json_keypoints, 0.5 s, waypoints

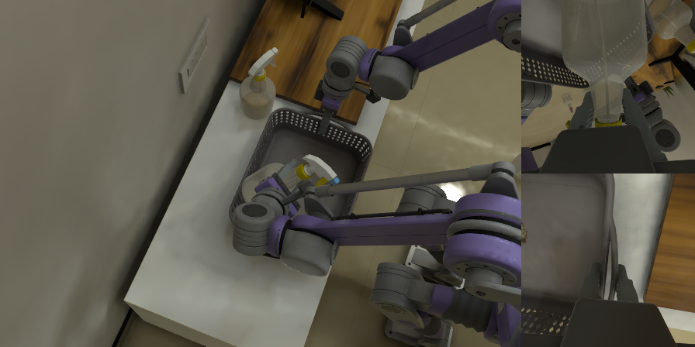R 441 -190 64, 0 14 -99, 0 -99 -14, 18. L 452 12 209, -12 -77 -62, 82 -43 38, 32. Camera 408 467 1294, 10 -36 -93, -93 -36 5
{"right": {"points": [440.5, -206.5, 183.2, 440.6, -170.9, 67.0, 440.7, -208.2, 61.7]}, "left": {"points": [466.1, 104.9, 284.0, 473.3, 0.8, 219.3, 430.5, 23.5, 199.2]}}

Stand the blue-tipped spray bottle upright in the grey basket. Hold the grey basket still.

{"right": {"points": [440.5, -206.4, 183.4, 440.6, -173.6, 66.8, 440.7, -206.1, 62.3]}, "left": {"points": [454.4, 84.4, 241.1, 466.2, -28.2, 194.9, 421.7, -19.1, 184.9]}}
